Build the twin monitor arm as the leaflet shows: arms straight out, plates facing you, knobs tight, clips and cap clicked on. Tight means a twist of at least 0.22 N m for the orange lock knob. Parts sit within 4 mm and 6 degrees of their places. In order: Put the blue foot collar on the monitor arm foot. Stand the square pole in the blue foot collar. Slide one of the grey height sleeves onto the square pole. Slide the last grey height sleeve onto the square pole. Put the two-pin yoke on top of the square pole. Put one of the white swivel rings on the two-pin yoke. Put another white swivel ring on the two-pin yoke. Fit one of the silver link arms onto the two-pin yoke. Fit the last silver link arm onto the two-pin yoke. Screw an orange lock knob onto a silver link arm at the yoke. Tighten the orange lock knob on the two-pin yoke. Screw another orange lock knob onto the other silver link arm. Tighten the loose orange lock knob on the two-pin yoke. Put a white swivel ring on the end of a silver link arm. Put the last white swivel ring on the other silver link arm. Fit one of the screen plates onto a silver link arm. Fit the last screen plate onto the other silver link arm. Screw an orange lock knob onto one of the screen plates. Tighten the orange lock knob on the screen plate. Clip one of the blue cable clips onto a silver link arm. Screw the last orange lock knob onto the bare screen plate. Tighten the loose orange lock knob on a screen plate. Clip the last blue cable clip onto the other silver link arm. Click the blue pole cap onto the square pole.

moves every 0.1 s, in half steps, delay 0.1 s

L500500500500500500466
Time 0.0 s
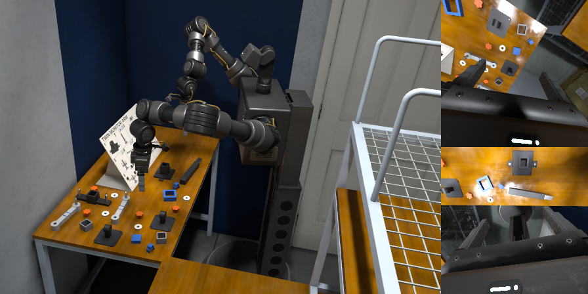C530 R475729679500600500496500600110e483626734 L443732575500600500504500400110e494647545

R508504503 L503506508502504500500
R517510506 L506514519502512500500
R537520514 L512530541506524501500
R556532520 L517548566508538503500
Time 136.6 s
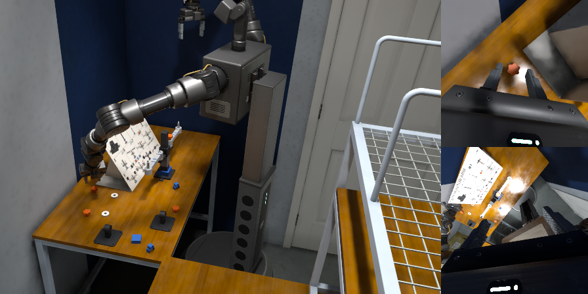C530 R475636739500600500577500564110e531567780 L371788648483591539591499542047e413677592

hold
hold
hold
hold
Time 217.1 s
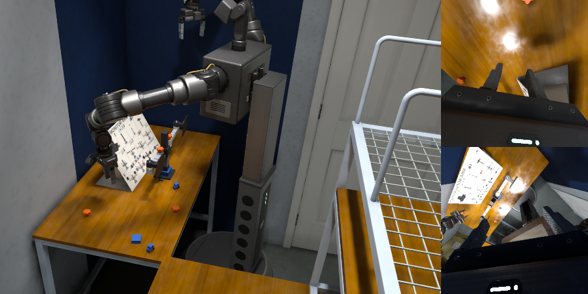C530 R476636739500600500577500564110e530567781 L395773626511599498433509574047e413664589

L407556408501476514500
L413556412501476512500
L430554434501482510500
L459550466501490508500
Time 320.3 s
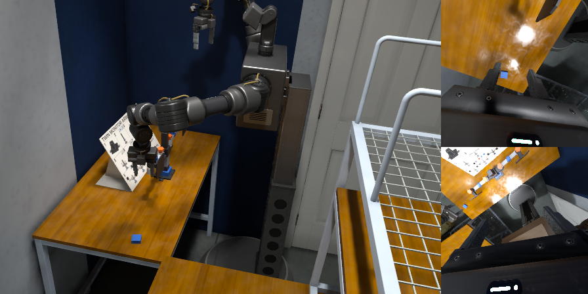C530 R491636707500600500553500585110e529567764 L439744602502599511600498500054e471649551

L487612412492496503500
L487618416492496503500
L487618418492496501500
L488618422492496503500
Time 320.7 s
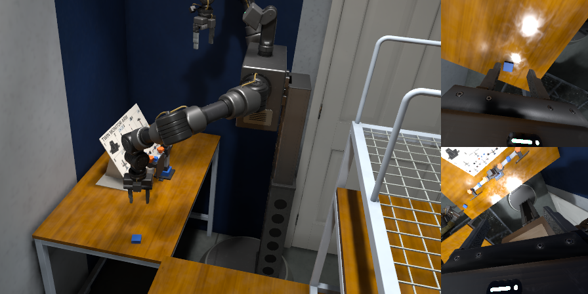C530 R491636707500600500553500585110e529567764 L436768583501600505600499503054e473659549

L487612428492498503500
L491594449
L495568475498498502500
L498538496
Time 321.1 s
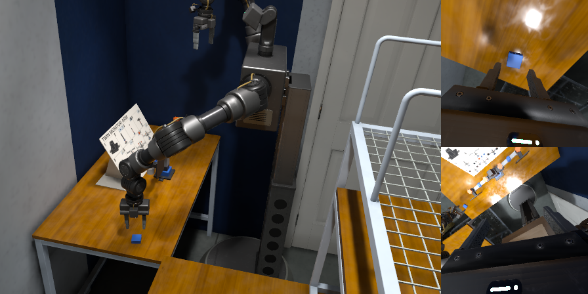C530 R491636707500600500553500585110e529567764 L434788570500600500600500505054e472671552

hold
L500502502
hold
hold
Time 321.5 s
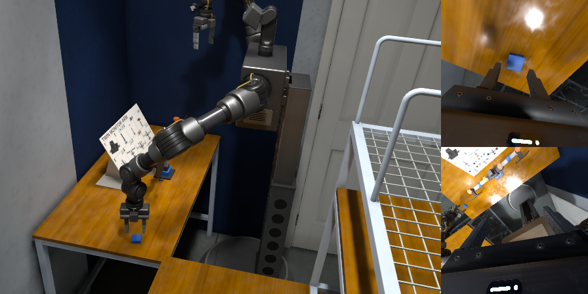C530 R491636707500600500553500585110e529567764 L434792570500600500600500506054e472675554

L500510502
L500524502
L502542502
L502552500
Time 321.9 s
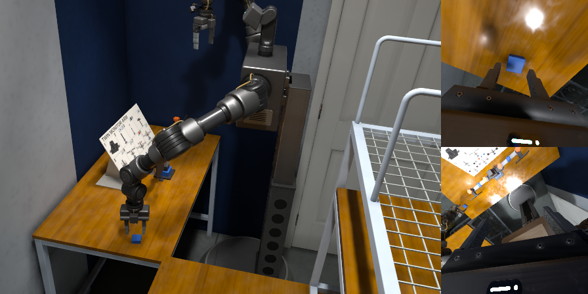C530 R491636707500600500553500585110e529567764 L434795570500600500600500506054e471676555

L502546500
L500532500500500500460
L500516500500500500460
L502506500500500500460
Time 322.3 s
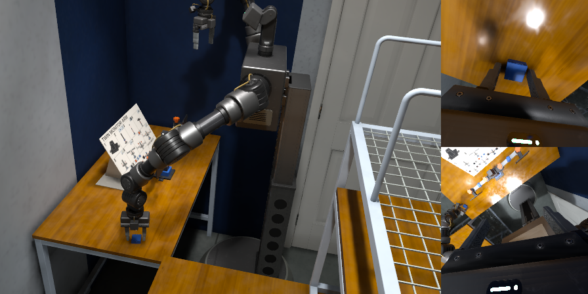C530 R491636707500600500553500585110e529567764 L434803570500600500600500506053e470683559

L500500500500500500460
L500498500500500500490
L500500500500500500490
L500496500498500500490
L500484500
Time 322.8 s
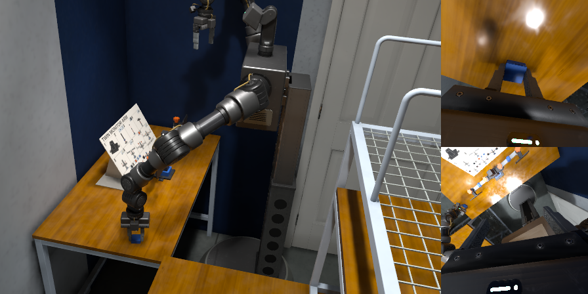C530 R491636707500600500553500585110e529567764 L434803570500600500600500506037e470683559

L500464502
L510438515500502500500
L519414534
L534404558500504500500e516442459
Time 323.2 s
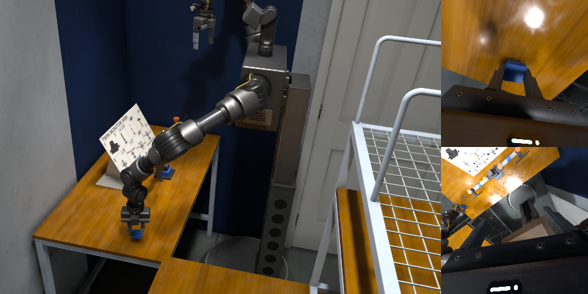C530 R491636707500600500553500585110e529567764 L435795572500600499600500505037e471679556

L544404577500504500500
L549408588500506498500
L551406592
L551408592500504498500
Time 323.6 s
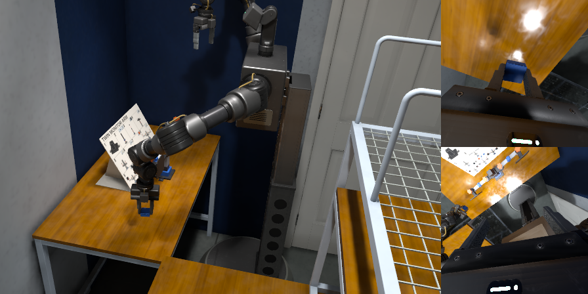C530 R491636707500600500553500585110e529567764 L443776586499600500600501502037e473668550

L550408594500506498500
L550410594500506500500
L552410594500506498500e459446544
Re504502498 L550412596500506498500e453438561
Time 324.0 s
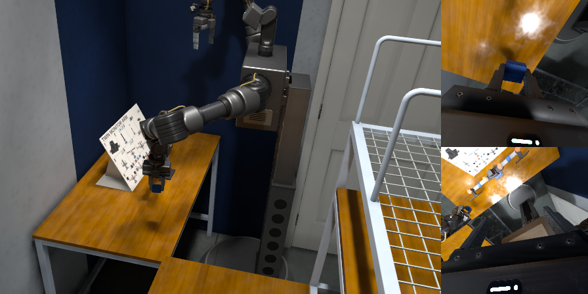C530 R491636707500600500553500585110e529567764 L453759604499600500600501499037e470660553

L546414599500506498500e447434579
L537422608500506498500e446446593
L528430618500506498500e446450613
L517442624500506498500
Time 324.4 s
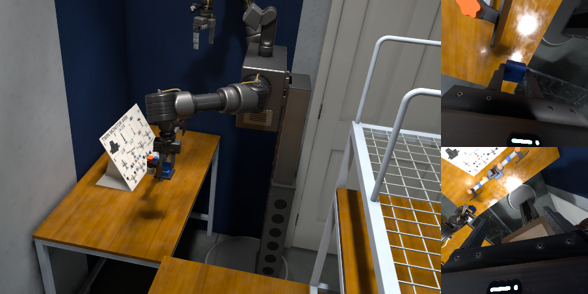C530 R491636707500600500553500585110e530567763 L460744620499600500600501495037e460649566

L504454629500506500500e455454636
L492468632500508500500e465462639
L482480635500508500500e474474636
L476490636500508500500
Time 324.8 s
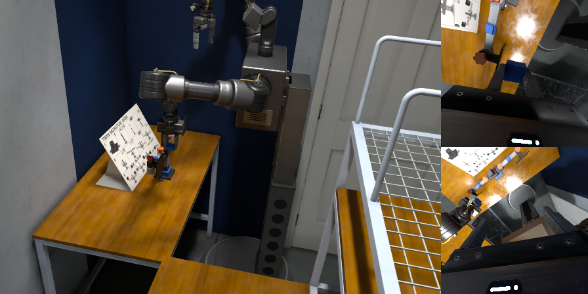C530 R491636707500600500553500585110e530567763 L461734648500600499599500490037e451640591

L469496638502506500500
L468500633502508500500
L466500633502508500500
L468504627
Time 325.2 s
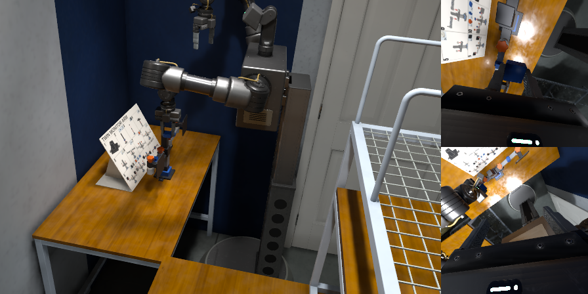C530 R491636707500600500553500585110e530567763 L455734674500600500599500485037e449640616

L472510614502506502500
L480522576
L488530535
L496524504
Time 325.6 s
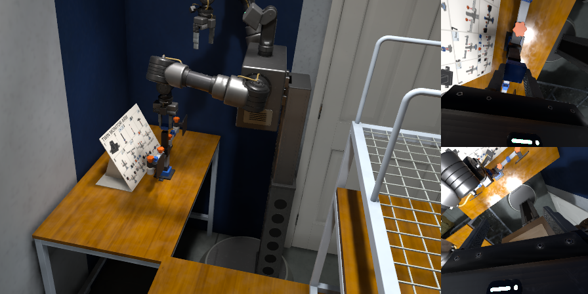C530 R491636708500600500553500585110e530567763 L450736694500600500598500481037e451642637

L498512496500500500500
hold
hold
hold
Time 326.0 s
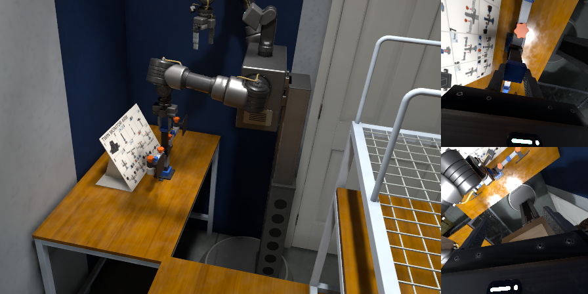C530 R491636707500600500553500585110e530567763 L450739693500600500598500481037e451645638

L500506500
L498514498502500500500
L498520498
L498520498
